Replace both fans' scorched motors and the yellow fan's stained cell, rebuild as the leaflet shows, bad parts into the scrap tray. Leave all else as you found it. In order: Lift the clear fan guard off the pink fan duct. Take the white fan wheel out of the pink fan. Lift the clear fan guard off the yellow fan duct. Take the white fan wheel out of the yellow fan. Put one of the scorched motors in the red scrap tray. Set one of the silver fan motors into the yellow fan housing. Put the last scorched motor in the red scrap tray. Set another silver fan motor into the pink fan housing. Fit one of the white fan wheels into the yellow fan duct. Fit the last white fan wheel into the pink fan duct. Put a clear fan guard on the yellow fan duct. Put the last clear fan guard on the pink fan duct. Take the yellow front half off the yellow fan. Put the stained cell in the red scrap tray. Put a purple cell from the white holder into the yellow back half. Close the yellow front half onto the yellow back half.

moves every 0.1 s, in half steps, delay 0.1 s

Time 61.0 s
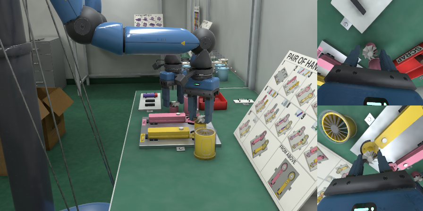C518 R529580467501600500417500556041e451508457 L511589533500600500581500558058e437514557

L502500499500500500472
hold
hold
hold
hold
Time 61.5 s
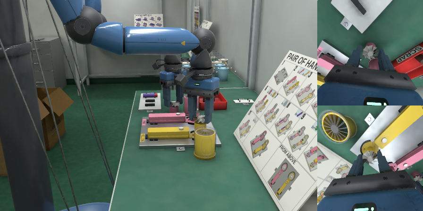C518 R529580467501600500417500556041e451508457 L511589533500600500581500558043e437514557

hold
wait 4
L504502499
hold
hold
hold
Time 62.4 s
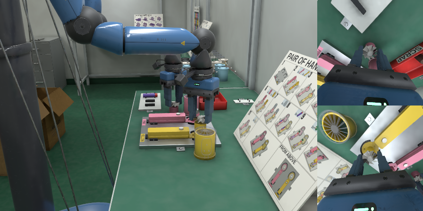C518 R529580467501600500417501556041e450508457 L511589533500600500581500558041e437514557

R502500499500500500500
hold
hold
hold
R500500500
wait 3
R500500500500500500517 L502494499
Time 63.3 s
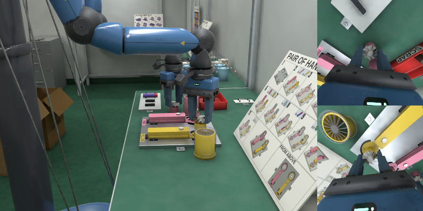C518 R529580467501600500417501556041e450508457 L511589533500600500581500558041e437514557

L503484498
L500460490
L500440477
L504434456
R500496500 L510436434
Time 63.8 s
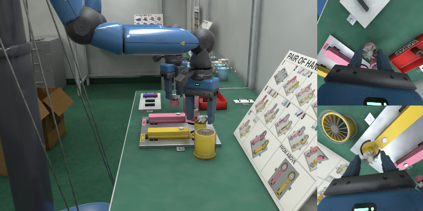C518 R529580467501600500417501556058e450508457 L512578528500600500581500558041e437514556

R500482500500500503500 L520446421
R501468492500500503520 L531458416
R501466459 L542472417
R499472423 L553484422
R500488407 L554502436
